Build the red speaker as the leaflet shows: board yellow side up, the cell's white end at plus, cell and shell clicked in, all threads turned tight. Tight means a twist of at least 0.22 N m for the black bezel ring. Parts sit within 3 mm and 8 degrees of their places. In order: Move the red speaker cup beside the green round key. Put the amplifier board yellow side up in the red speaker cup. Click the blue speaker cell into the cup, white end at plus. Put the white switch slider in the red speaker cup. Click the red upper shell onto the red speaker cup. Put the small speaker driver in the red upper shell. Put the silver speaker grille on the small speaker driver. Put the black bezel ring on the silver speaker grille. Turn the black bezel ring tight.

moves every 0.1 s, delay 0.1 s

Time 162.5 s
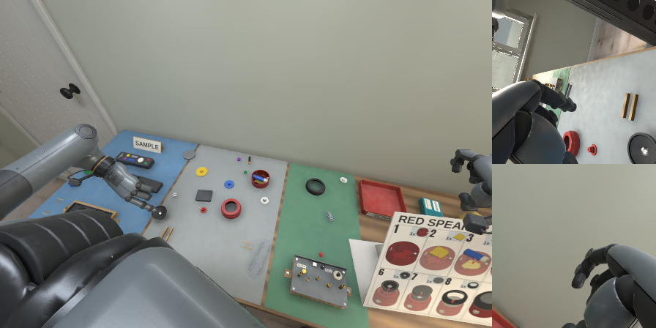C548 R612588315529587540520454586026t517517608i527575609m506544574r487540567e615565187 L418639343540587528433507574071t517513622i529395624m506456575r487460566e383572267

L498503499497498503500
L497504499496496504500e501503500
L496505498494495506500e502506499
L496507497493493508500e501504499
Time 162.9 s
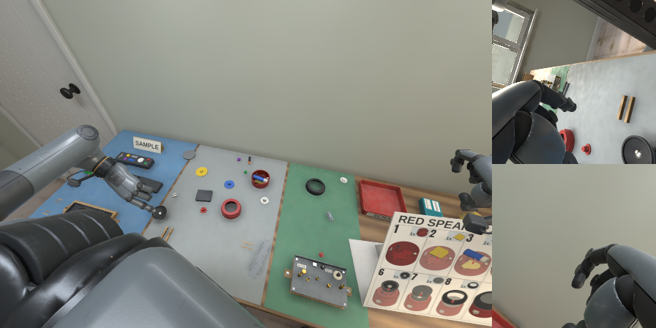C548 R612588315529587540520454586026t517517608i527575609m506544574r487540567e615565187 L417641343535590526429507570071t517513622i529395624m506456575r487460566e383572267

L495508497491491510500e501503499
L493509497490489511500e501504499
L493509497489487513500e502506499
L493510497489485515500e502506499
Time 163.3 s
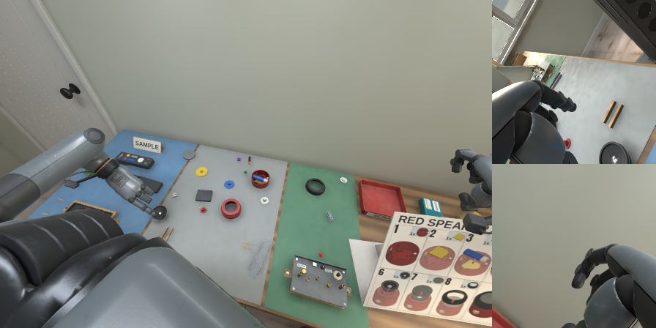C548 R612588315529587540520454586026t517517608i527575609m506544574r487540567e615565187 L413644341517597517419504558071t517513622i529395624m506456575r487460566e383574267

L492509498489483516500e502505499
L492508498490481516500e502505499
L493507499490478517500e502506499
L494507500491476518500e502506499
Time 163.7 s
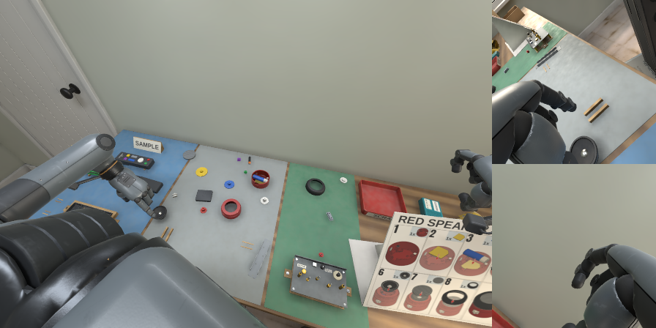C548 R612588315529587540520454586026t517517608i527575609m506544574r487540567e615565187 L409649340491600502407491535071t517513622i529395624m506456575r487460566e384576267

L495506502493475518500e503508499
L496505503494473518500e503508499
L498503504496471518500e503507499
L499503505498469517500e504509498
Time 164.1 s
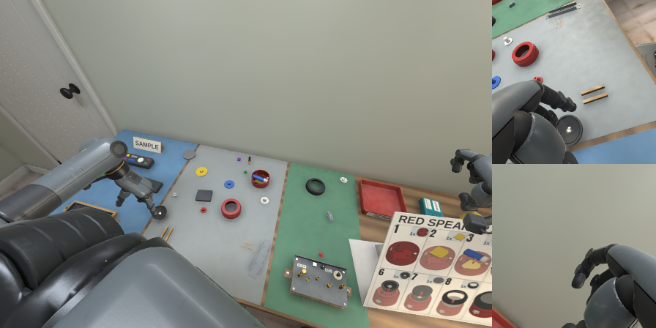C548 R612588315529587540520454586026t517517608i527575609m506544574r487540567e615565187 L406651340468593483405467499071t517513622i529395624m506456575r487460566e385579267

L501502507500468516500e504509498
L503501508502468515500e504509499
L505499509504468513500
L506499510506467512500
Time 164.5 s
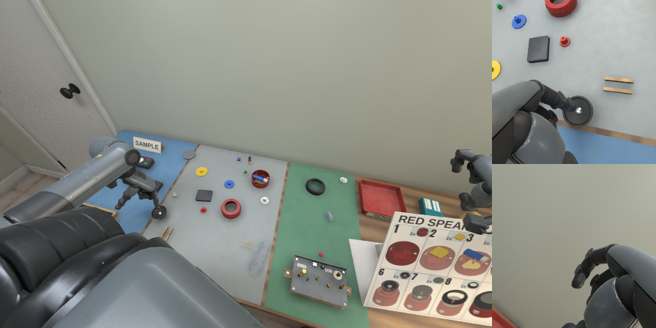C548 R612588315529587540520454586026t517517608i527575609m506544574r487540567e615565187 L407651343459585466426448458071t517513622i529395624m506456575r487460566e387583266

L508499511508467511500
L509498512510468509500e505509497
L510496513512468507500e504507497
L511496513513470505500e504507497
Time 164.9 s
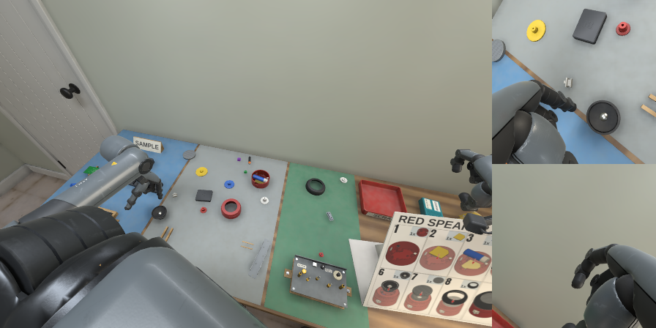C548 R612588315529587540520454586026t517517608i527575609m506544574r487540567e615565187 L410650348465584459464447423071t517513622i529395624m506456575r487460566e389587266

L511495513514471503500e505508497
L512493514515473501500e505507497
L512492514515475500500e504506498
L511491513515477499500e504506498
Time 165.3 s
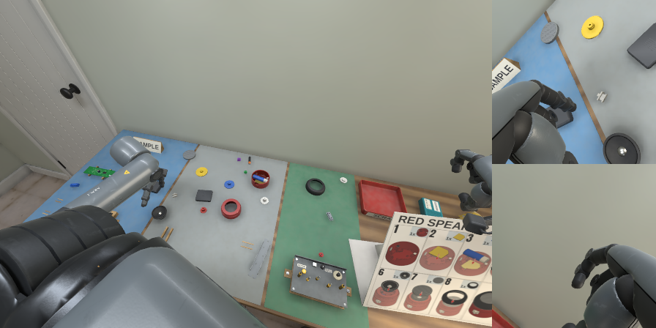C548 R612588315529587540520454586026t517517608i527575609m506544574r487540567e615565187 L416648354479591466502465406071t517513622i529395624m506456575r487460566e391590265

L511490512515478498500e504506498
L511490512514481497500e503505498
L510490511513483496500e503505499
L509490509512485496500e503504499
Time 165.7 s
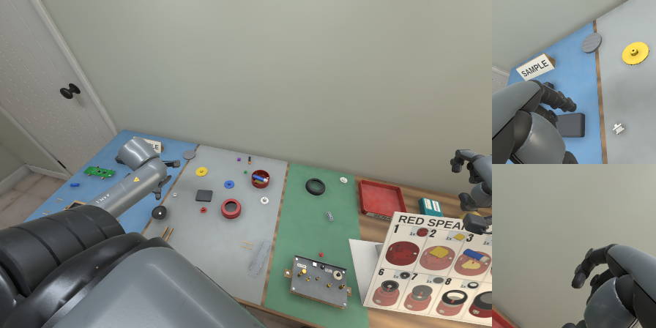C548 R612588315529587540520454586026t517517608i527575609m506544574r487540567e615565187 L421644360490598481530485406071t517513622i529395624m506456575r487460566e392593264

L508491508511487496500e503504499
L506492507509490497500e503503499
L505493505507492497500e502503499
L504495504506494498500e501502499
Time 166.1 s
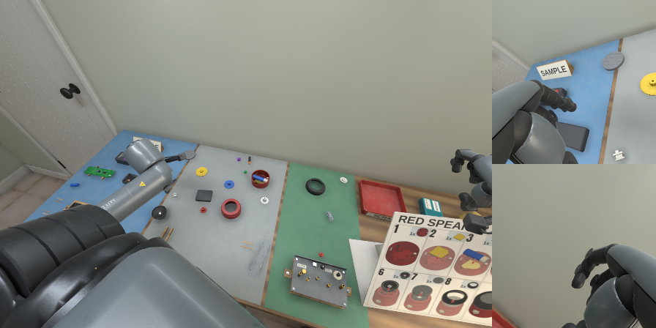C548 R612588315529587540520453586026t517517608i527575609m506544574r487540567e615565187 L424640363498600495546497411071t517513622i529395624m506456575r487460566e394594263

L503497503504496498500e501501500
L501498501
hold
hold
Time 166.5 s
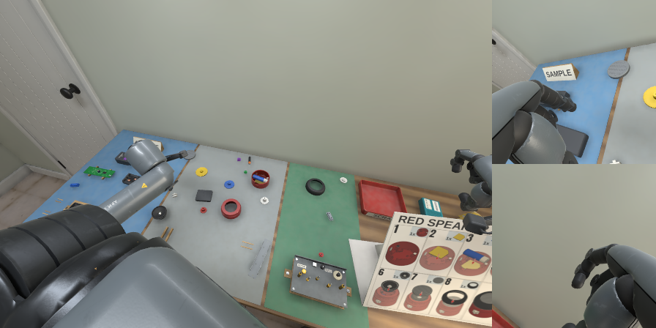C548 R612588315529587540520454586026t517517608i527575609m506544574r487540567e615565187 L425639365500600500551500414071t517513622i529395624m506456575r487460566e394595263

hold
L500524500t500495501i500505501
L500547500t500490502i499510501
L501554500t500485502i499511501e510512498
L501548500t500486497i499512497e509511500
